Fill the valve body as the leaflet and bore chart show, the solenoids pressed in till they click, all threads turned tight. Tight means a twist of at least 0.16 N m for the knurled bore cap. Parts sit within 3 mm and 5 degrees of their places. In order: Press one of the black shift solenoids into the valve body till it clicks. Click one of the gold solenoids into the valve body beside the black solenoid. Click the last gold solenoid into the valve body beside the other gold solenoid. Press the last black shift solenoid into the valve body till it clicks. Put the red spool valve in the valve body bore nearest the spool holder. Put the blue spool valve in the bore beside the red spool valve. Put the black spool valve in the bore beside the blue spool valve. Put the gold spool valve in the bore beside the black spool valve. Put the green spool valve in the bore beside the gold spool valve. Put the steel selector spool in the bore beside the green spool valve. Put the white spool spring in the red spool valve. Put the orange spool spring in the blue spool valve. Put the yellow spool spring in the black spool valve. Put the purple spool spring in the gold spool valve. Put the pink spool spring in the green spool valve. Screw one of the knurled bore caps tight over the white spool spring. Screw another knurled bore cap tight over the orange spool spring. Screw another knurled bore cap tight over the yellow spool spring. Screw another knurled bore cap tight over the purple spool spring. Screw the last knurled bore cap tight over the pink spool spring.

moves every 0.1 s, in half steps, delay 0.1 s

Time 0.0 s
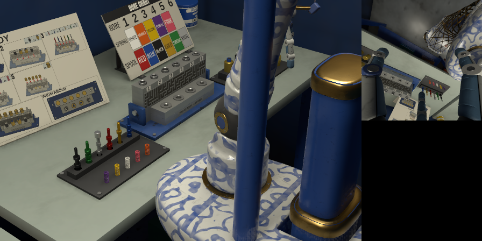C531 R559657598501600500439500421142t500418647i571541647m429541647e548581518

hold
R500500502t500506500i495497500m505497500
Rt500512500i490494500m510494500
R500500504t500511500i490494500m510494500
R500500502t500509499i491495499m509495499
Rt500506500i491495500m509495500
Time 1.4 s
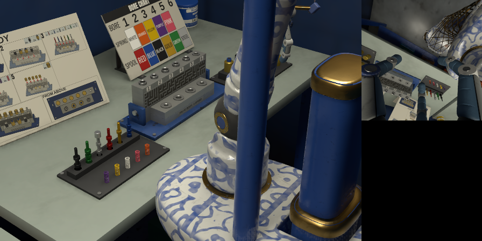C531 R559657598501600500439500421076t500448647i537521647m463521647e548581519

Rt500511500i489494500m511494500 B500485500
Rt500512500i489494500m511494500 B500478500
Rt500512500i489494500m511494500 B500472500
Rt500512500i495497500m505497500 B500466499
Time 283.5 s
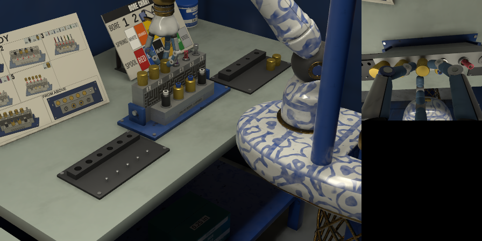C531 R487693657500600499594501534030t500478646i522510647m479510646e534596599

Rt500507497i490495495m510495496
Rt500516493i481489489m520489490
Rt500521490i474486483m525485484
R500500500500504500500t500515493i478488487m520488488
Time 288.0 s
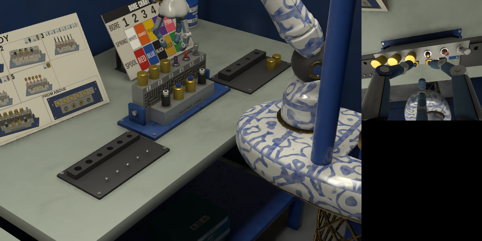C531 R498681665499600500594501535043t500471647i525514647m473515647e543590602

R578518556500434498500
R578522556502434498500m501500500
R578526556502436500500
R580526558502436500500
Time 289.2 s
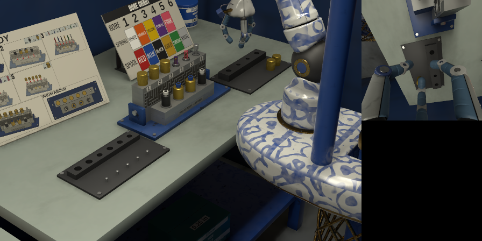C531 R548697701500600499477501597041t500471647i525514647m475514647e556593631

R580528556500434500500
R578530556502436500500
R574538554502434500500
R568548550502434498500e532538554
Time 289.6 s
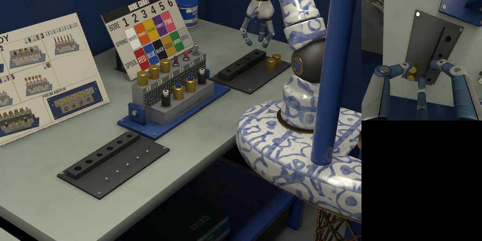C531 R568704715500600499428501570041t500471647i525514647m475514647e566601647

R550554536502442498500e524536546
R530554520502450500500e520528534
R512540508502466500500
R504524502502482500500
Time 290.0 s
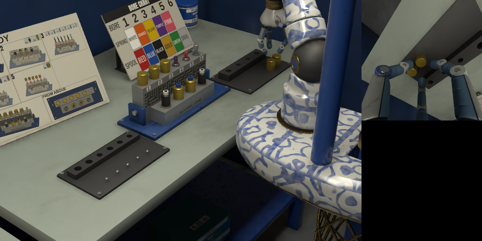C531 R578716722500600499406500535041t500471647i525514647m475514647e571607656

R500512500
hold
R498500500500500500500
hold
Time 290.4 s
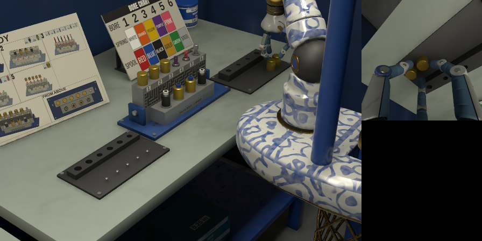C531 R578718722500600500405500530041t500471647i525514647m475514647e571608656

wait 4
R500500500
hold
hold
R500516500
R500530502
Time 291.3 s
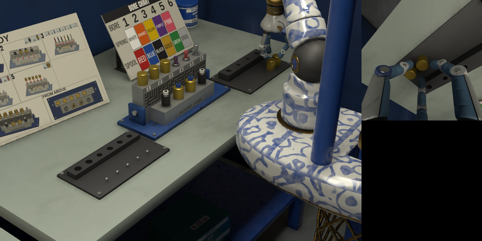C531 R578719722500600500404500530041t500471647i525514647m475514647e571608656

R500528502
R500518500t500503500i497499500m503498500
R500510500t500505500i495498500m505497500
R500504500t500505500
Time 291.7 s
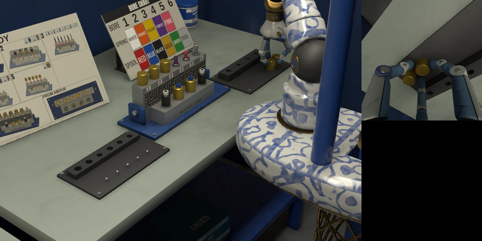C531 R578724723500600500405500530036t500474647i523513647m477513647e571611659

Rt500505500i496497500m505497500
Rt500505500i496497500m505497500
Rt500505500i496497500m505497500
Rt500501499i498499499m502499499
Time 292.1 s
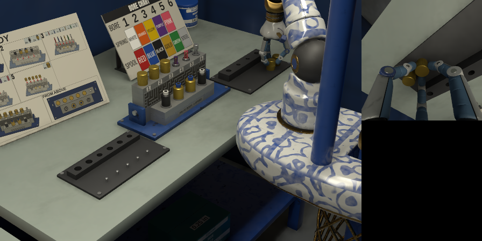C531 R578724723500600500405500530027t500479647i519511647m482511648e571611659

Rt500509496i488493494m511493494
Rt500517491i479488487m521488487
R500498500500498500500t500522489i474485483m526485483
R500482498500486500500
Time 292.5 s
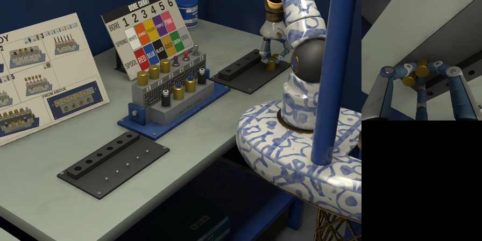C531 R578724723500600500404500529024t500480646i517511646m483509646e571611659

R500462498500472500500t500520490
R494446494500456500500
R484438490500444500500
R470436480500440498500
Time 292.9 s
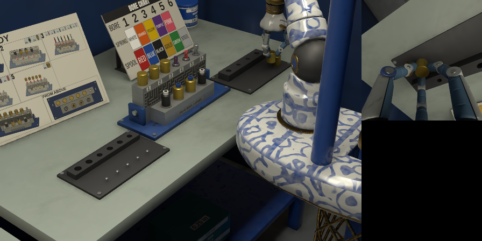C531 R576714721500600500400500498023t500481646i517511646m483509646e573605654

R458440472500438498500
R448448464498438500500
R438452458498438500500
R432460454500440500500i476484485m526487484
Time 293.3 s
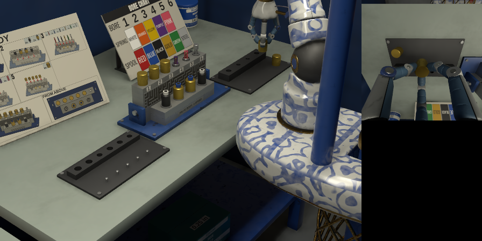C531 R567703715500600500410500457023t500481646i517511646m483509646e573598646

R426466450500438500500
R420470446498438500500
R416472444498438500500
R416474444498438500500
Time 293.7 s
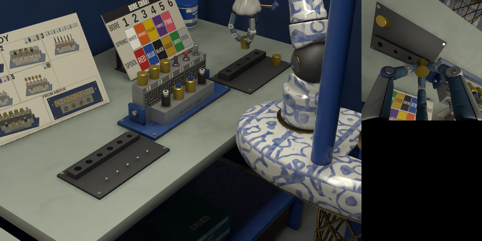C531 R547694702500600501445501417023t500481646i518511646m484510646e571590635

R418476446498440500500
R418476446498440502500
R418476444498440502500
R418474444500440500500
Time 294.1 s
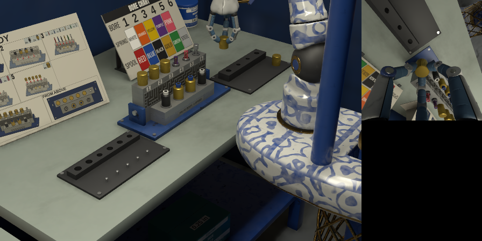C531 R529689690500600500489500401023t500481646i518510646m484510646e569588629

R416474444500438500500
R416476444498438500500
R416476444498438500500
R416476444500438502500
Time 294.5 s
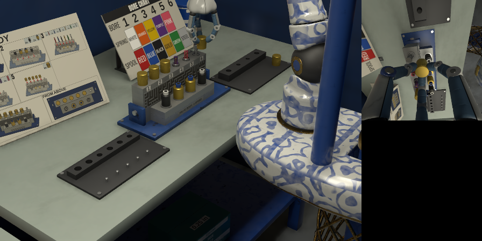C531 R510683677500600500536500407023t500481646i518510646m484510646e565587625

R420480446500440502500
R436496458498448500500
R456512472498458500500
R476518484500470502500
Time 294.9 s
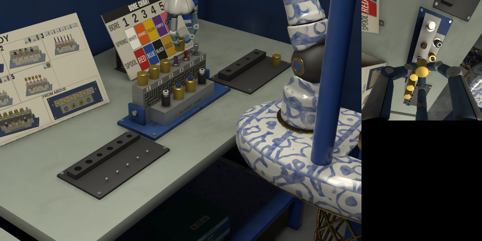C531 R497682668500600500567500426023t500481646i518510646m484510646e561589626

R494516494500484502500
R500510500
hold
hold
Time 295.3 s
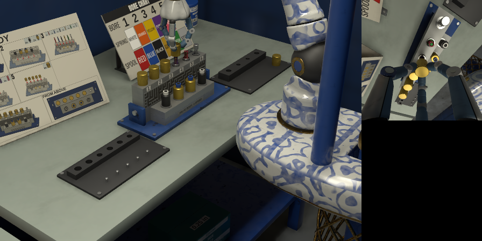C531 R495685667499600499575500434023t500481646i518510646m484510646e559590627

hold
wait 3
R500502500
R500506502
R502510502
